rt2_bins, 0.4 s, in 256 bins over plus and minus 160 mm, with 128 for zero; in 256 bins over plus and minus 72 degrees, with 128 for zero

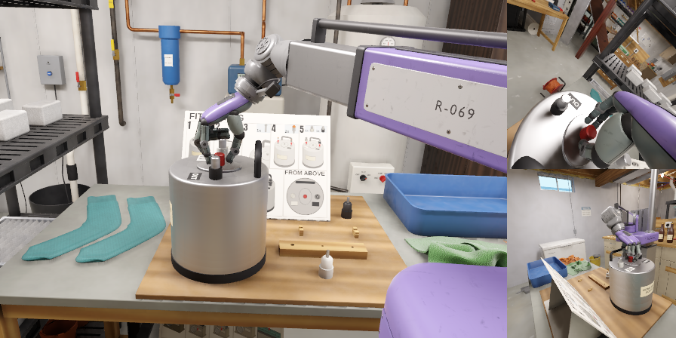R 549 452 251, 1 -1 -100, -18 98 -1, 26, tips 15 27 122, 24 68 123, 6 68 123, -8 31 78, -18 33 70. Base. Camera -218 324 490, 94 7 -32, 8 -100 3

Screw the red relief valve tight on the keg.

0 128 128 129 128 128 141 185 128 128 128 128 128 128 128 128 128 128 128 128 128 128 128 128 128 128
